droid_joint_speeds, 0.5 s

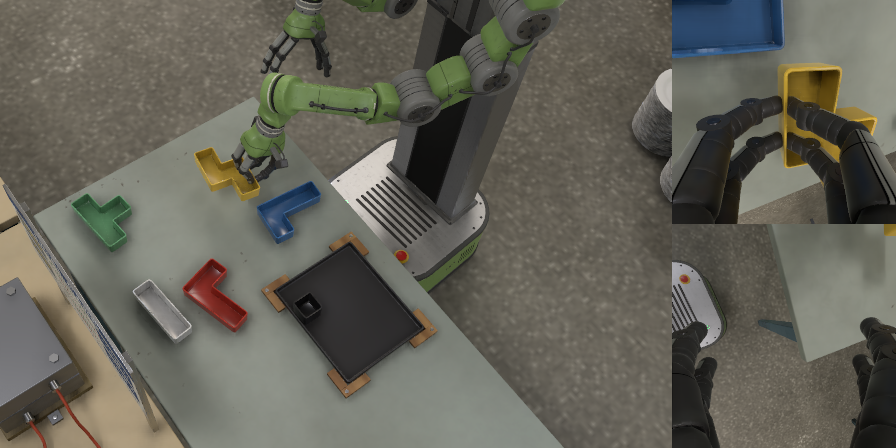R joints 9 -36 34 138 133 153 133, 341 -172 992, 37 21 -91, 90 -31 29, 126, tips 18 -74 147, 18 74 147, -18 74 147, -18 -74 147. L joints -27 12 40 61 137 118 -28, 583 -46 937, 29 -8 -95, 92 -24 30, 0, tips 18 5 146, 18 -7 145, -18 -6 145, -18 6 145. Torso joints 746. Base. Camera 1223 781 2512, -38 -33 -86, -74 67 7

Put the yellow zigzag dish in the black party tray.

[0.00, 0.00, 0.00, 0.00, 0.00, 0.00, 0.00, 0.00, 0.000, 0.000, 0.000, 0.000, 0.000, 0.000, 0.000, 0.000, 0.000, 0.000, 0.000, 0.000, 0.44, -0.33, 0.29, 0.18, -0.10, 0.32, -0.50, 1.00, 0.000, 0.000, 0.000, 0.000, 0.000, 0.000, 0.000, 0.000, 0.000, 0.000, 0.000, 0.000, 0.000, 0.000, 0.000, 0.000]
